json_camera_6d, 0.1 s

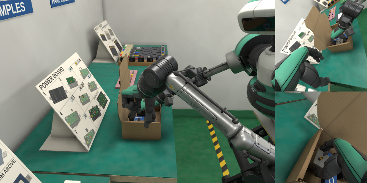R 15 139 987, -10 89 44, -99 -14 5, 47, tips 15 12 125, 24 75 125, 6 75 125, -10 43 56, -22 42 50. L 10 75 711, -5 87 48, 44 45 -78, 55, tips 15 -12 125, 24 -82 125, 6 -82 126, -10 -41 66, -21 -39 59. Base. Camera 571, -3 -91 -42
{"right": {"position": [0.015, 0.139, 0.987], "rotation": [-0.106, 0.426, -0.899, -0.989, -0.136, 0.052], "gripper": 0.047, "thumb": [0.015, 0.012, 0.125], "index": [0.024, 0.075, 0.125], "middle": [0.006, 0.075, 0.125], "ring": [-0.010, 0.043, 0.056], "little": [-0.022, 0.042, 0.050]}, "left": {"position": [0.010, 0.075, 0.711], "rotation": [0.899, -0.176, 0.402, 0.436, 0.453, -0.777], "gripper": 0.055, "thumb": [0.015, -0.012, 0.125], "index": [0.024, -0.082, 0.125], "middle": [0.006, -0.082, 0.126], "ring": [-0.010, -0.041, 0.066], "little": [-0.021, -0.039, 0.059]}, "base": [0.000, 0.000, 0.000]}

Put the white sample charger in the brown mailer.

{"right": {"position": [0.015, 0.138, 0.987], "rotation": [-0.106, 0.425, -0.899, -0.989, -0.136, 0.053], "gripper": 0.050, "thumb": [0.015, 0.012, 0.124], "index": [0.024, 0.076, 0.125], "middle": [0.006, 0.076, 0.125], "ring": [-0.010, 0.043, 0.056], "little": [-0.021, 0.041, 0.051]}, "left": {"position": [0.010, 0.075, 0.711], "rotation": [0.899, -0.176, 0.402, 0.436, 0.453, -0.777], "gripper": 0.055, "thumb": [0.015, -0.012, 0.125], "index": [0.024, -0.081, 0.125], "middle": [0.006, -0.082, 0.126], "ring": [-0.010, -0.041, 0.065], "little": [-0.021, -0.039, 0.059]}, "base": [0.000, 0.000, 0.000]}
